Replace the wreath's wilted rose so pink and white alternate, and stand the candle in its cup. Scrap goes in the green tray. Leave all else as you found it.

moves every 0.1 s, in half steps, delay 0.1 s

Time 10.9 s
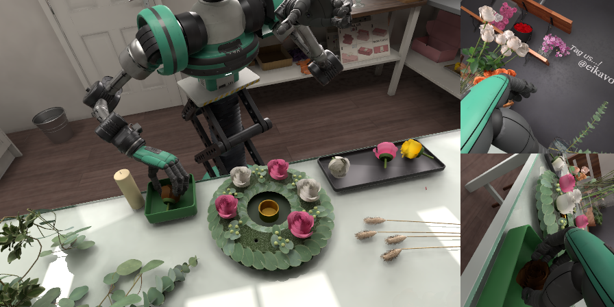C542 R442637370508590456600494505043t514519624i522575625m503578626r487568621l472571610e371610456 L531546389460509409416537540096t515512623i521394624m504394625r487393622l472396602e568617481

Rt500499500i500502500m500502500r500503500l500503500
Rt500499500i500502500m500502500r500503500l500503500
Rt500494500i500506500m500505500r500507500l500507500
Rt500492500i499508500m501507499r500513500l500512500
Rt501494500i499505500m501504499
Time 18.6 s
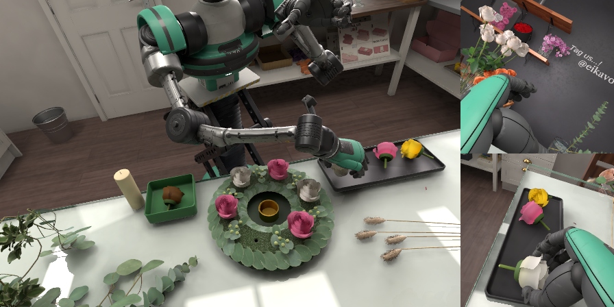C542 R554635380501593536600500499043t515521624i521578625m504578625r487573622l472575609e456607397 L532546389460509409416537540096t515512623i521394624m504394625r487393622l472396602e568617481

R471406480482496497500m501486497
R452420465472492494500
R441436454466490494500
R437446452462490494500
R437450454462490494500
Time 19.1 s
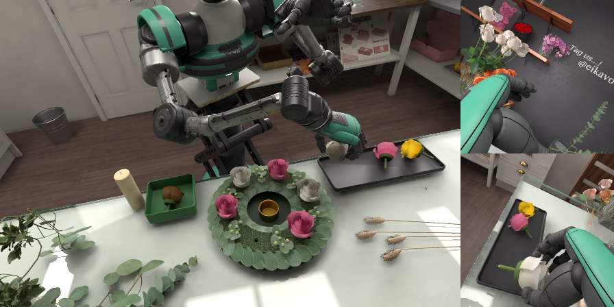C542 R545615373503598518600496504042t515520624i521578625m504578625r487570622l473572609e449600391 L531545389460509409416537540096t515512623i521394624m504394625r487393622l472396602e568617481

R437456454462490494500
R437462452462490496500
R437470452462490496500
R437474454462490494500
R437478454462490494500
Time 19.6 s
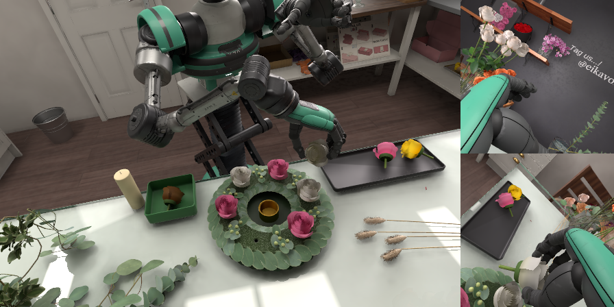C542 R528604358509598482599494515042t515520624i521578625m504577625r487570622l473572609e431597388 L532545389460509409416537540096t515512623i521394624m504394625r487393622l472396602e568617481

R435482452462490494500
R435486452462490494500
R435492452462490494500
R435498452462490494500t505535488
R435506452462492496500
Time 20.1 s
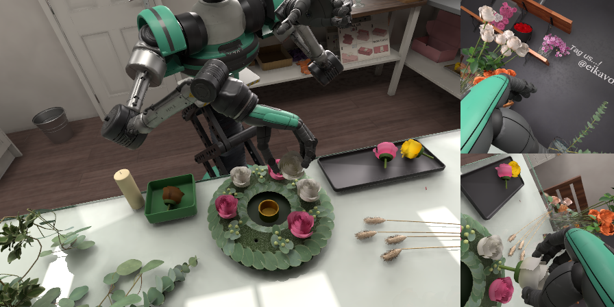C542 R513600346517587454597494525042t515520624i521578625m504577625r487570622l473572609e416597390 L531545389460509409416537540096t515512623i521394624m504394625r487393622l472396602e568617481

R435510450462492496500
R437522452464490494500e424494533
R441538454464490494500
R452552465472494496500
R471560478484498497500
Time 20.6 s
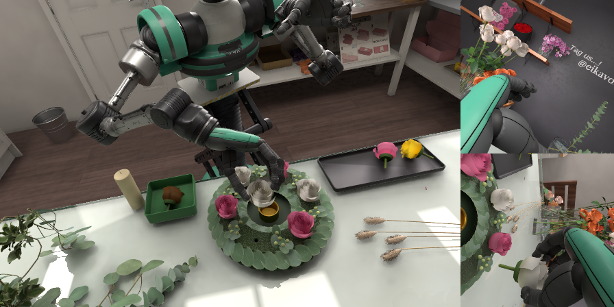C542 R497605332528565429593499536042t516520624i521578625m504577625r487570622l473572609e395597399 L531545389460509409416537540096t515512623i521394624m504394625r487393622l472396602e568617481

R489552491492498499500
R498536498
R500518500
R500510500
Rt502535488
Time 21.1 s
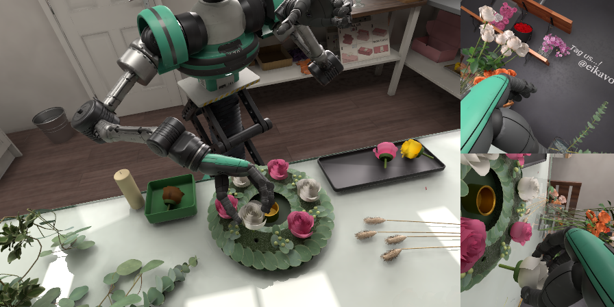C542 R494614330529561426593501537042t516520624i521578625m504577625r487570622l473572609e392599401 L532546389460509409416537540096t515512623i521394624m504394625r487393622l472396602e568617481

hold
hold
R498510504496502494500
R497520508491502489500
R495528508489500489500
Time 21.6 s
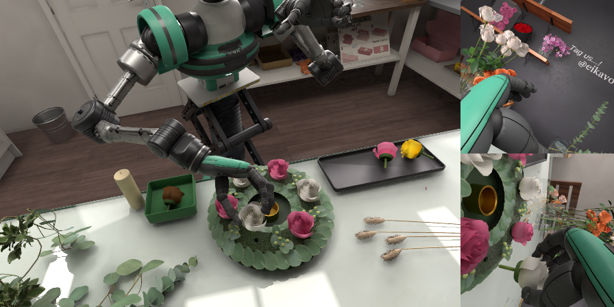C542 R494615330529560426593499537042t515520624i521577625m504577625r487570622l473572609e392599402 L532545389460509409416537540096t515512623i521394624m504394625r487393622l472396602e568617481

R496526506492500493500
R498522502496500496500
R500516500
R500510500
hold
